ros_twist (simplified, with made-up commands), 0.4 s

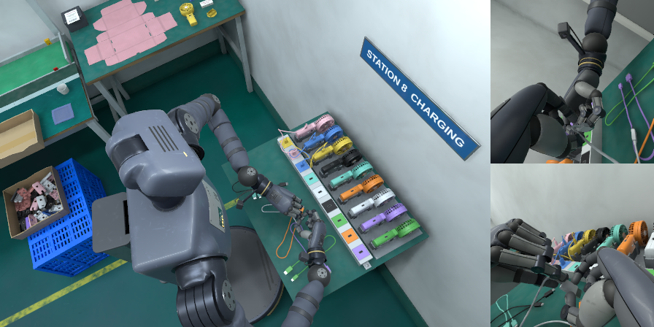R 369 16 98, -35 84 -41, 85 47 25, 4, tips 18 32 107, 18 59 108, 6 45 63, -10 43 56, -22 42 51. L 357 21 129, 57 -25 -79, -30 82 -48, 8, tips 15 -30 125, 16 -62 126, 6 -44 75, -10 -40 66, -22 -39 59. Base. Camera 234 -307 1224, -1 47 -88, 96 -25 -14

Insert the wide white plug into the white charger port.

right_twist: {linear: {x: 0.000, y: 0.000, z: 0.000}, angular: {x: 0.00, y: 0.00, z: 0.00}}
right_gripper: {position: 0.000}
right_thumb: {thumb_x: 0.000, thumb_y: 0.000, thumb_z: 0.000}
right_index: {index_x: 0.000, index_y: 0.000, index_z: 0.000}
right_middle: {middle_x: 0.000, middle_y: 0.000, middle_z: 0.000}
right_ring: {ring_x: 0.000, ring_y: 0.000, ring_z: 0.000}
right_little: {little_x: 0.000, little_y: 0.000, little_z: 0.000}
left_twist: {linear: {x: 0.008, y: -0.010, z: -0.020}, angular: {x: 0.00, y: 0.00, z: 0.00}}
left_gripper: {position: 0.008}
left_thumb: {thumb_x: -0.003, thumb_y: 0.000, thumb_z: -0.003}
left_index: {index_x: 0.000, index_y: 0.000, index_z: 0.000}
left_middle: {middle_x: 0.000, middle_y: 0.000, middle_z: 0.000}
left_ring: {ring_x: 0.000, ring_y: 0.000, ring_z: 0.000}
left_little: {little_x: 0.000, little_y: 0.000, little_z: 0.000}
cmd_vel: {linear: {x: 0.000, y: 0.000}, angular: {z: 0.000}}
